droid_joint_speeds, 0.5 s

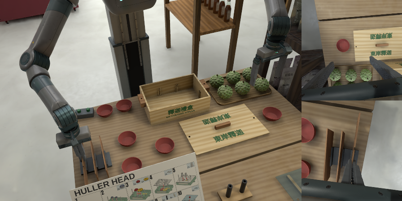R joints 31 44 -41 76 -127 81 -158, 582 -448 785, 0 0 -100, -7 -100 0, 3. L joints 71 56 -87 85 80 -76 30, 624 440 948, 0 0 -100, 0 -100 0, 128. Torso joints 868. Base. Camera 1349 -340 1692, -72 22 -66, 35 93 -8

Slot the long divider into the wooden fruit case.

[0.08, 0.13, 0.12, 0.47, 0.11, 0.41, 0.34, 1.00, 0.00, 0.00, 0.00, 0.00, 0.00, 0.00, 0.00, 0.00, -0.001, 0.000, 0.000, 0.000]
